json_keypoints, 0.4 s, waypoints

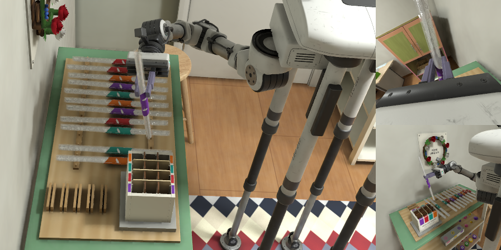R 606 162 380, 14 98 -17, 98 -17 -14, 17. Base. Camera 688 1304 1366, -13 -71 -69, -99 6 13
{"arm": {"points": [589.1, 44.8, 399.9, 588.0, 165.0, 382.3, 624.6, 158.7, 376.9]}, "base": [0.0, 0.0, 0.000]}

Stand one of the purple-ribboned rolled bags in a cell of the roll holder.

{"arm": {"points": [604.0, 171.0, 371.5, 585.8, 291.0, 371.2, 622.2, 291.0, 371.1]}, "base": [-0.2, -0.1, 0.000]}
